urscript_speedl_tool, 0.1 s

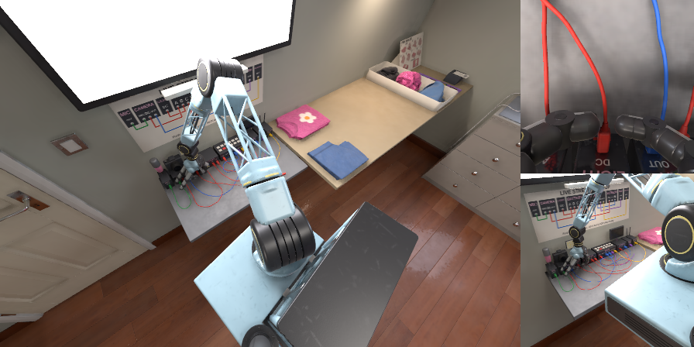R -381 965 680, -7 100 0, -78 -5 -63, 14, tips 0 -19 157, 30 125 157, 0 18 160, -30 125 157. Base. Camera 995, 0 81 59, 100 0 0

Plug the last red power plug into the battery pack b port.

speedl(in_tool([-0.001, 0.001, -0.020, 0.00, 0.00, 0.00]), a=5)
rq_move(232)
set_thumb([0.000, 0.000, 0.000])
set_index([0.000, 0.000, 0.000])
set_middle([0.000, 0.000, 0.000])
set_ring([0.000, 0.000, 0.000])
set_base([0.000, 0.000, 0.00])
